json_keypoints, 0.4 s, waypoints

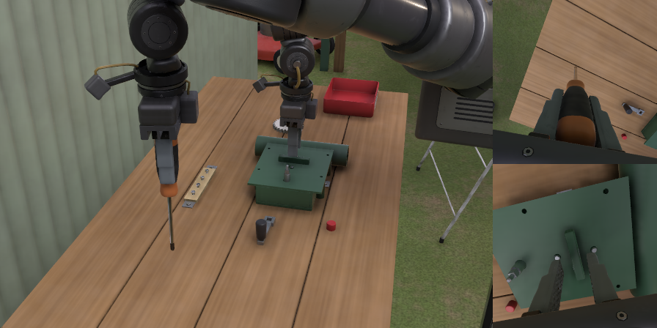R 394 -98 91, 0 0 -100, 8 -100 0, 30. L 451 391 293, 0 0 -100, 30 -95 0, 29. Base. Camera 98 1060 721, 29 -82 -49, -94 -33 -1
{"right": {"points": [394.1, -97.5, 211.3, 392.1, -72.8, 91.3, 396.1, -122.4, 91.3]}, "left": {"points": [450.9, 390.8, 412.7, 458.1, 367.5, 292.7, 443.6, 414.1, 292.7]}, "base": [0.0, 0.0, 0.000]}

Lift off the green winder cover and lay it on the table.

{"right": {"points": [394.3, -98.4, 185.8, 392.0, -73.7, 65.8, 396.1, -123.2, 65.8]}, "left": {"points": [450.8, 390.5, 413.1, 453.8, 380.8, 293.1, 447.8, 400.2, 293.1]}}
